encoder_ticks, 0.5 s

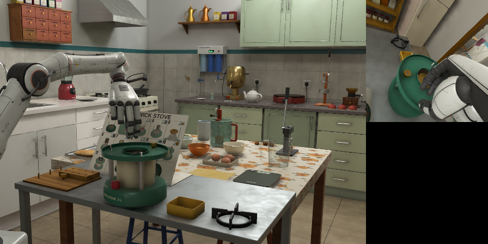R joints 26 32 57 -96 152 59, 510 -356 221, -3 -4 -100, -91 -42 4, 20, tips 20 46 176, 34 89 178, 9 86 177, -14 57 86, -31 57 77. Torso joints 359. Base. Camera -887 -675 483, 98 9 -15, 9 -100 1
2338,2411,2694,951,3773,2720,20,20,46,176,34,89,178,9,86,177,-14,57,86,-31,57,77,359,0,0,2048

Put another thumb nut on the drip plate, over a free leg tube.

2189,2309,2855,1050,3668,2841,23,21,45,176,35,88,177,9,89,178,-14,58,93,-30,56,84,359,0,0,2048
